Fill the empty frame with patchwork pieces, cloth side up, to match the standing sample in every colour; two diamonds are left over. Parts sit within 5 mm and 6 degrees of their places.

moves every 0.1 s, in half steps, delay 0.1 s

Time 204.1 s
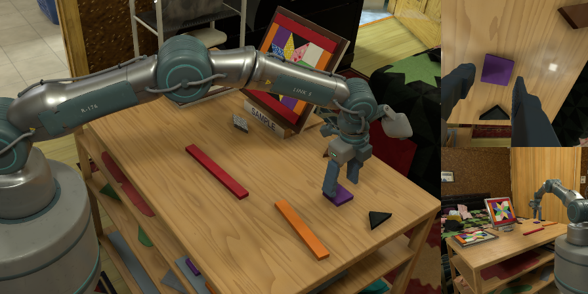C538 R584701475516598510582481554063e482614459

R496496501
R494496502
hold
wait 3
R496500501
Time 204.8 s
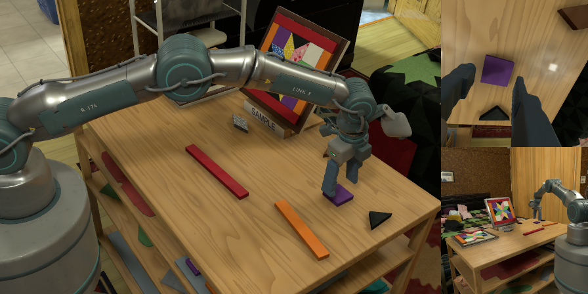C538 R584701476516598510582481555063e482613459

R494508502500502500500
R494516502
R494522500
R496524498
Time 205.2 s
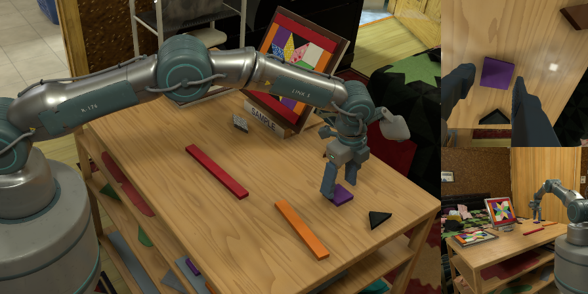C538 R584704476516598510582481554063e482614459

R497522500
R497518500
R497510500
R497504500
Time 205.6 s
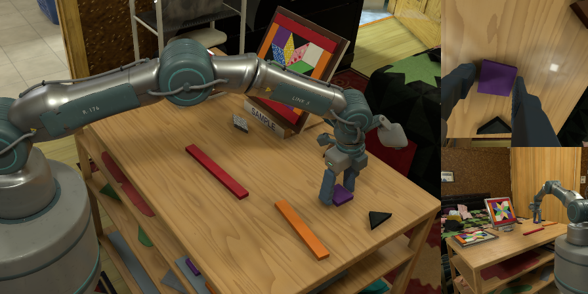C538 R584709476515598510582482554063e483616459

hold
R494496500
R494496500500500500487
hold
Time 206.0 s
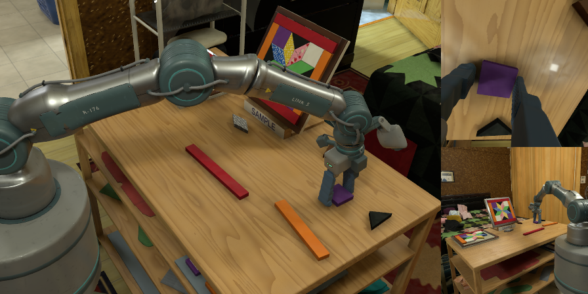C538 R583709476516598510582481554063e483616459

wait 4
R497496500500500500496
hold
hold
R496490498
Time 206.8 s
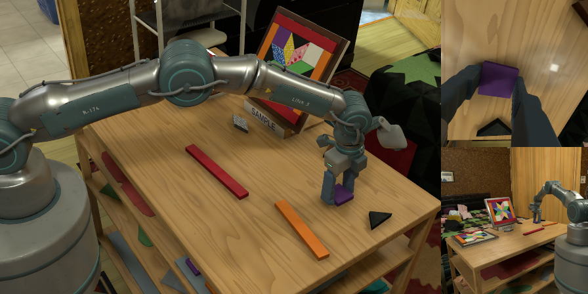C538 R583709476515598510582482554054e483616460

R496480498
R493460504
R485440513
R465426536
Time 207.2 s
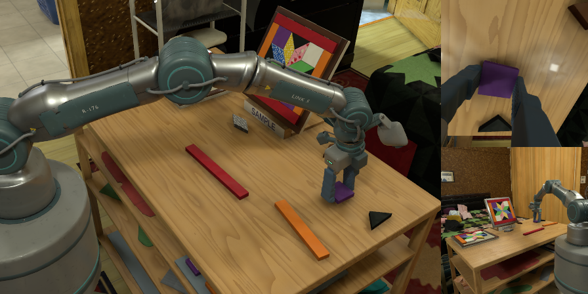C538 R583704476515598510582481554054e481611460

R445424559
R426440580502500499500
R416460592
R411480596
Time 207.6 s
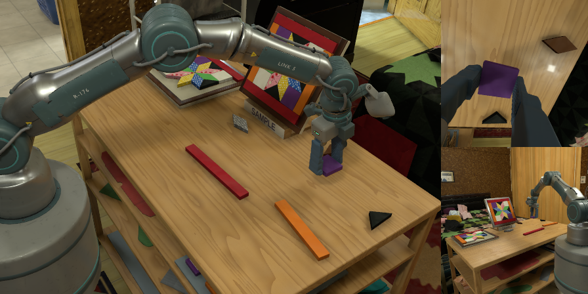C538 R573692487517598511582480554054e473597465

R411490596
R411496596
R413496595
R411496593500500500500
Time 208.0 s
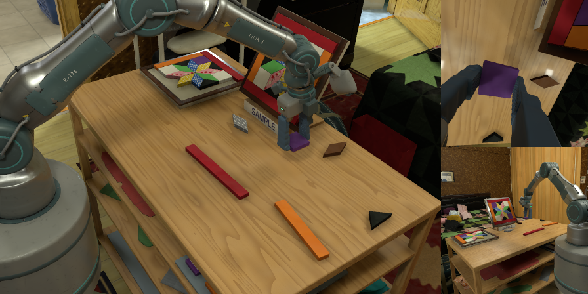C538 R555690508517598511582480554054e462585474

R410498594
R411496596502500499500
R414496596
R413496595
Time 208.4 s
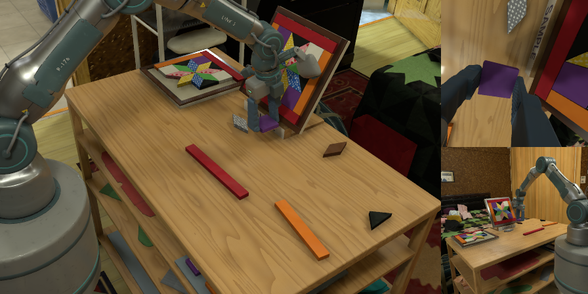C538 R536690528518598511582479553054e452578483

R411498596501498502500
R411498596
R413496595
R413496595502500499500
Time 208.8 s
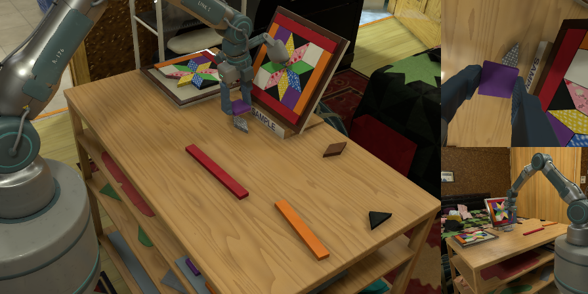C538 R518690549518598512582479554054e443575492

R413500595
R414508596
R417516599503498500500
R419524602
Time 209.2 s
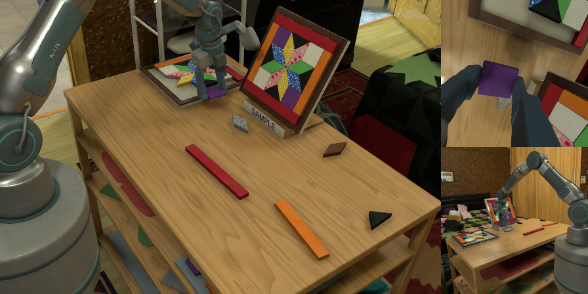C538 R500690569519598512582478554054e434576502

R425528603
R437530598
R450526589502500499500
R469516559
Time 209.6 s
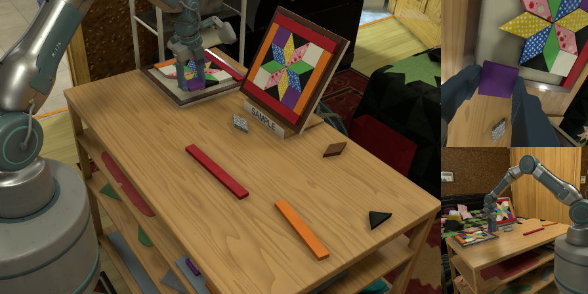C538 R485696591519597512581477554054e429583514

R485506532
R496500511
hold
hold
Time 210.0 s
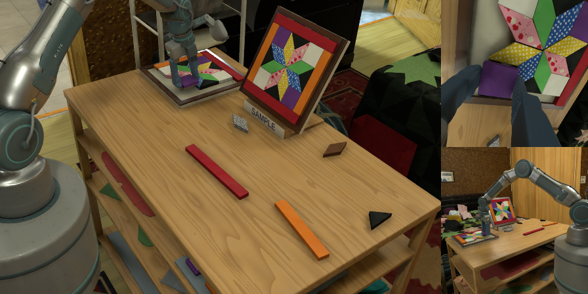C538 R480699600519597513581477554054e427588520

hold
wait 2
R503498495
hold
hold
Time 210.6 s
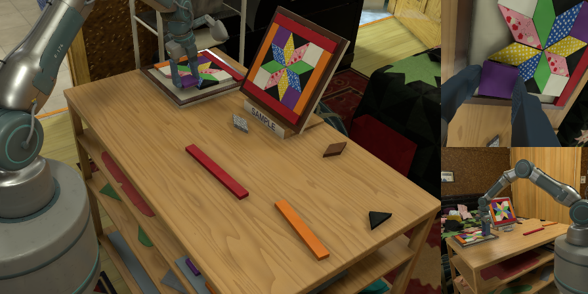C538 R481699600519597513581477554054e428588520

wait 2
R500500497
R500504497501498502500
R500510497
R499514496
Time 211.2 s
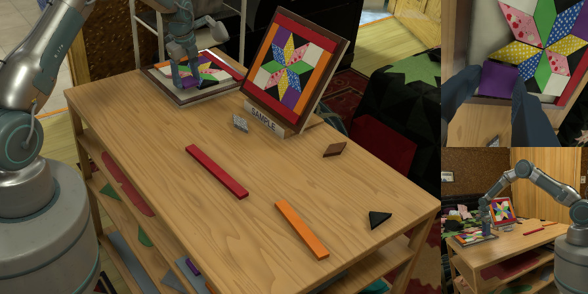C538 R481700599519597513581477554054e428588520

R499516496
R499512498
R501506502
R500500503
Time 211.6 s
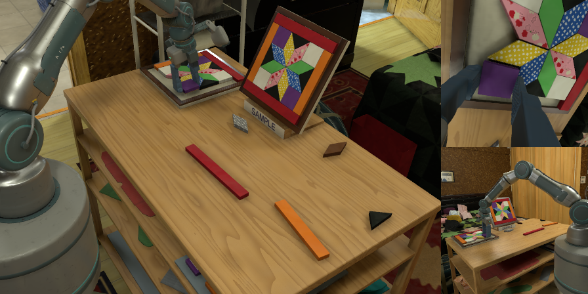C538 R481704599519597514581477554054e429589521

R498498504
hold
R498496501
R500496500
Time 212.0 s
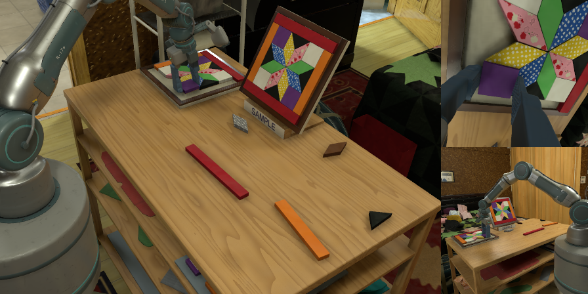C538 R481704600519597514581477554054e429590521

R500498500502500499510
R500498497502500499505
hold
hold
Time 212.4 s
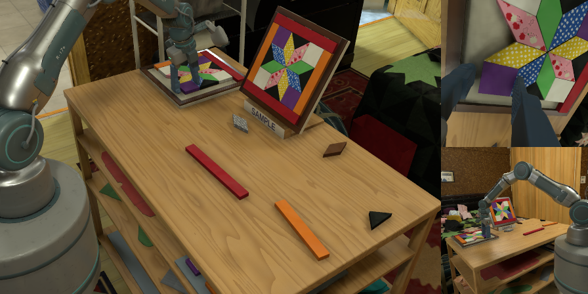C538 R481704601519597514580476554064e429590521

hold
hold
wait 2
R499490498
R500482497
